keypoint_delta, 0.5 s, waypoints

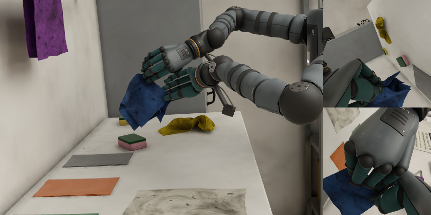R -47 150 1199, -86 45 26, -32 -5 -95, 0, tips 16 35 124, 21 49 125, 4 48 126, -13 47 122, -27 49 109. L 3 204 1174, -89 33 32, -36 -8 -93, 0, tips 15 -40 125, 21 -51 126, 4 -50 127, -12 -48 122, -28 -49 109. Camera 401, -2 19 98, 100 8 0

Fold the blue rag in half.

R468432514531556471535556470t505542477i497476487m501487492r500501500l500500500 L489414517526562470523561471t507456473i497527486m502514492r500501499l500499500
